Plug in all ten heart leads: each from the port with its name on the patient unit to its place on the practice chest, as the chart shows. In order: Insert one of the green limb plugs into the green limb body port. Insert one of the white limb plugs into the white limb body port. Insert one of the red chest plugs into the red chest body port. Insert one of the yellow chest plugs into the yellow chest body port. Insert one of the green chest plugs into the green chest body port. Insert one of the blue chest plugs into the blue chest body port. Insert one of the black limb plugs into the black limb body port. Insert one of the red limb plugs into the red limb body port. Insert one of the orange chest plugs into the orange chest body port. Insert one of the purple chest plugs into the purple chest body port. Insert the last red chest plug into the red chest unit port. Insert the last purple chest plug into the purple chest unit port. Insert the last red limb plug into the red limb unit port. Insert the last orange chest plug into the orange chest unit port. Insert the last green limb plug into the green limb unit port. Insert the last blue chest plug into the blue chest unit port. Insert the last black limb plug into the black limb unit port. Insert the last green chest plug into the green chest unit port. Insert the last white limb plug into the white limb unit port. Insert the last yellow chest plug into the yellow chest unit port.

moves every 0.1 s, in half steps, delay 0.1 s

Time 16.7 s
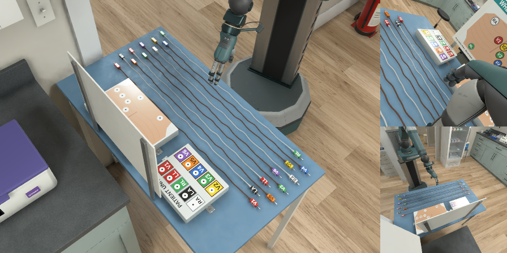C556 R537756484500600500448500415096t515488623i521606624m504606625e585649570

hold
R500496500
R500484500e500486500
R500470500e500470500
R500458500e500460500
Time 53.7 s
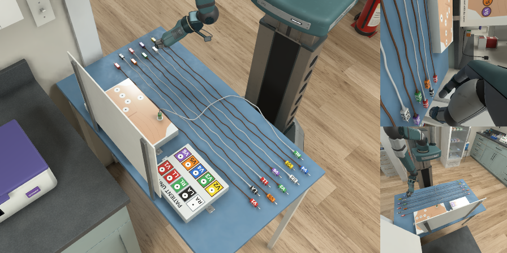C556 R477779538445567550432499427011t515528624i515565625m507543574e509656535

R483554525516496500500
R493528512
hold
hold
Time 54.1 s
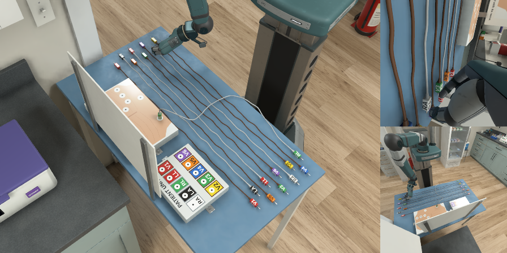C556 R474789543443562555434506425011t515528624i515565625m507543574e507664537

hold
R495510504t500502500i500499500
R492522509500502500500t500507499i501494499m500500498
R492522509t500503500i500499500m499500500
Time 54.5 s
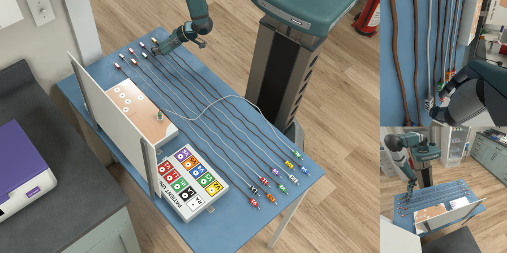C556 R474790544444562555434506425010t515529624i515565625m507543574e507665538

R496516507500502500500t500507498i501494498m500500498
R498508503t500501501i500499501m500500501
R499504502t500502501
Rt500499500i500502500
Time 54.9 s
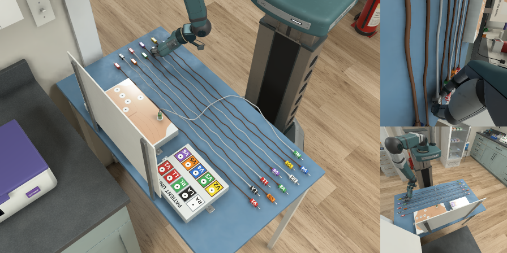C556 R473793545444561556433506426003t515534624i516561625m506543573e506668539

R500502500t501510497i501491497m500500498
Rt501517494i502484495m500500497
Rt502518494i503483495
Rm500500497
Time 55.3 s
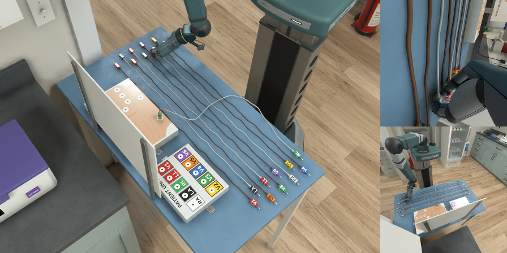C556 R473793545444562556433506426000t515537623i516559625m507543572e506669539

Ri503484494m500500497
Rm500500497
Rm500500497
R501498498
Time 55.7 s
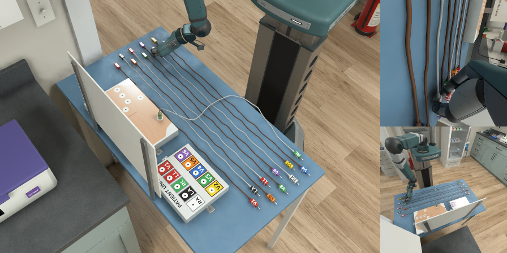C556 R473793545444562556433506426000t515537624i517559625m507543568e506668539

R502478497496502500500m500500497
R503454495493504500500
R500428484486506501500m500500497
R495412469478508498500
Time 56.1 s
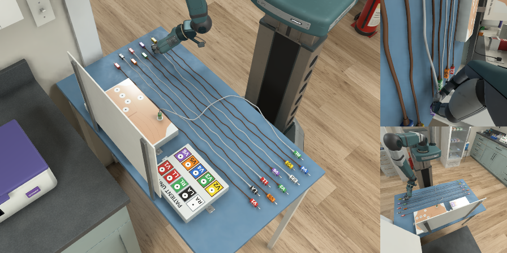C556 R473784543446565553431502428000t515537624i517559625m507543565e508659538

R481422445467510497500
R467442422460510497500m500501499
R461460405456510495500
R461470398456508492500
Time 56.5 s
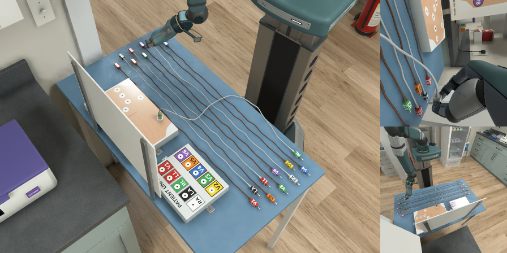C556 R469772530450577539426486434000t515537624i517559625m507544564e514645532

R467476395458508492500
R474480391458508492500
R477482389459508490500
R483484388460508488500
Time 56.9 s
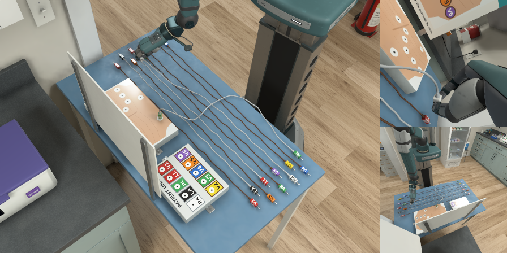C556 R462767506458589515421472446000t515537624i517559625m507544563e518640522

R490484387461508487500
R495482386463508485500
R502482387464508483500
R506484387465506484500
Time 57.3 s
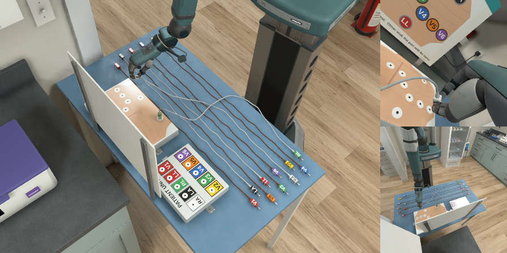C556 R460764481469595491414468460000t515537624i517559625m507544563e522639512

R511486388465506484500
R515488388466508482500
R517490389466508480500
R514496390465510477500
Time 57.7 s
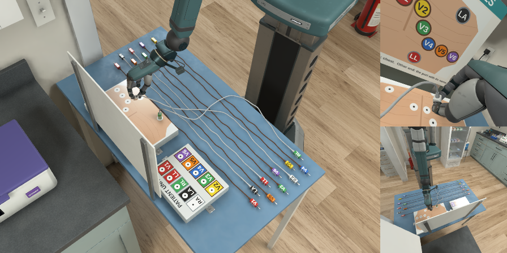C556 R463761456480593468408471473000t515537624i517559625m507544563e526639502

R500510393462516473500t504516495m500501499
R485528403461522472500
R471552432466524475500
R463570460474522480500
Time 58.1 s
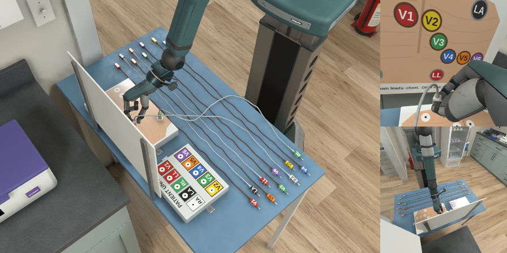C556 R462765434492583445401486492000t516537624i517559625m507545562e528647493

R475566483486512489500
R489550498
R498526503
R500508504499500502500
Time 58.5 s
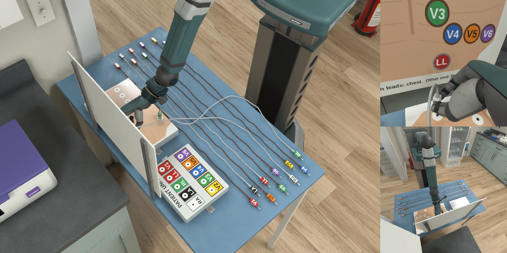C556 R458777429494579439400493501000t516537624i517559625m507545562e524662489

hold
hold
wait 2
R499502502501500498500
R501504503
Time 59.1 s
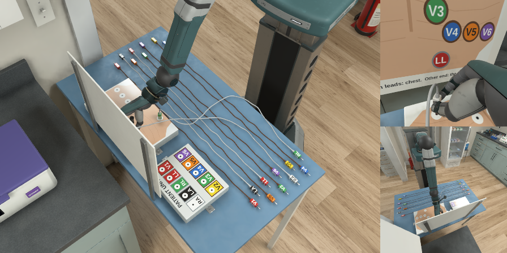C556 R458777430493579439400492501000t516537624i517559625m507545562e524663489

R502504501501500498500
R502504501
R500506500
R500510500
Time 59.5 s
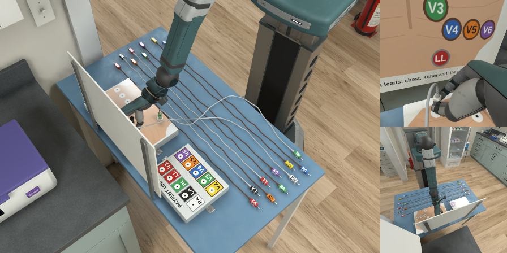C556 R458778430494579439400493501000t516537624i517559625m507545562e524663489

R500510500
R500506500
hold
hold
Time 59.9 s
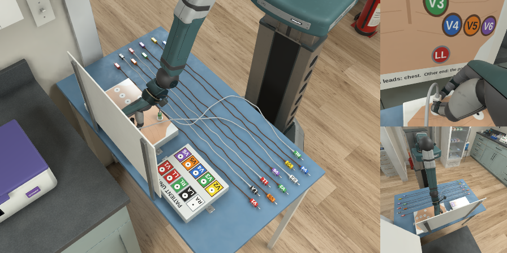C556 R458780430494579439400493501000t516537624i517559625m507545562e523665489

Rt503522490i503478490m500499501
R500506500t505534482i506467481
R500508500t506536480i506465479
R500510500i504464478
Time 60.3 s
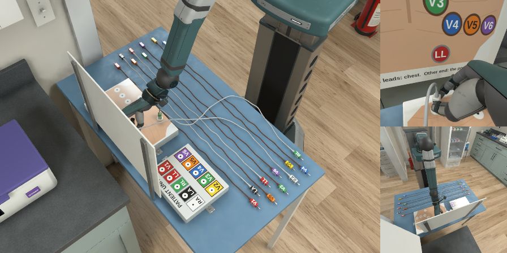C556 R458780430494579439400493501000t516538624i520559625m507545563e523665489

R501514498i506464479
R503518499501500498500m500501499
R504516500
R504518500
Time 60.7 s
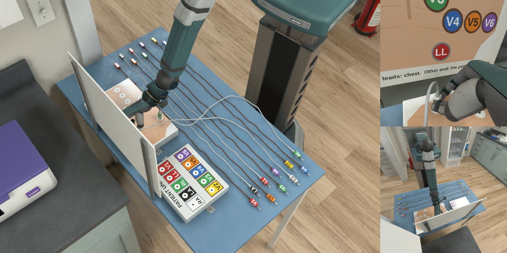C556 R458782430494579439400493501000t517538624i516559625m507545563e523667489

R503522499
R503522499
R503522499t501534481
hold
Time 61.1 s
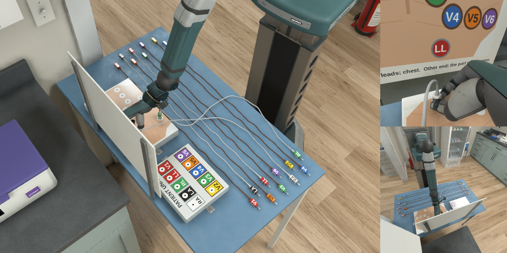C556 R458784430493579439400493501000t520538623i516559625m507545562e523668489

hold
R504508498t500524490i505475489
R504500498t500506498i501494498
R504500498t500498500i500501500
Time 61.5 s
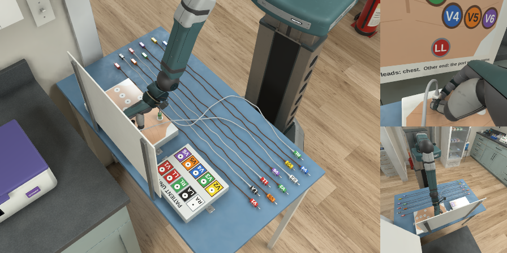C556 R458783430493579439400493501000t520538623i516559625m507545562e523668489

R503500499t501497500i500503500
Rt501496500i500503500
R502496501
R503476511500502500500
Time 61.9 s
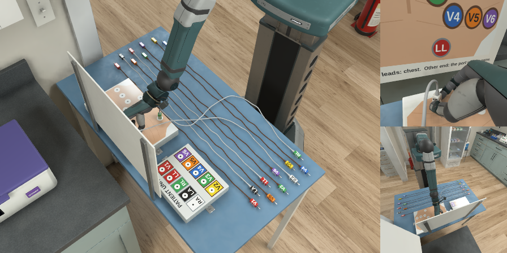C556 R459783430494579439400494501005t520535624i516564625m507545562e523667489

R506452525500504500500
R519422535
R531404542502502501500t498497500i500499500m500499505
R524406561514494508500t496496500m500499504
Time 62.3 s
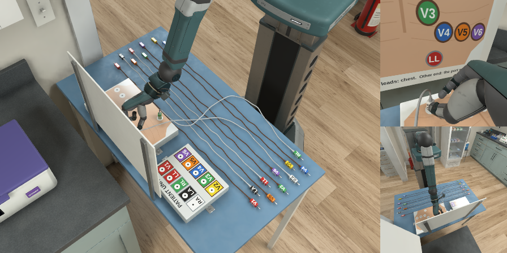C556 R461773435493579439400493503006t520534624i516564625m507545562e524656491

R508422581529486517500t496495500i500501500m500499508
R482454597543480525500m500500503
R463486606553474529500t498498500m500498505
R455508608558472527500m500499504
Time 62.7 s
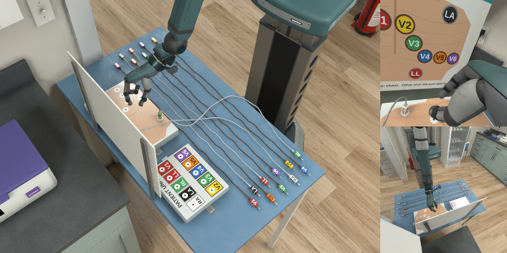C556 R462757453487588455402481491010t517529624i516564625m507544569e528638501

R455516608561470527500
R460518611561470527500
R465520614560470524500m499501502
R470526614562470520500
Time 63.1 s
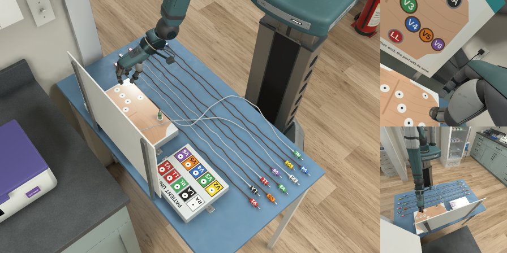C556 R452760477473596492413472460011t515528624i516565625m507543573e523637511

R472532614563468519500
R475546613562470518500
R474562608556472515500
R469580588548478510500
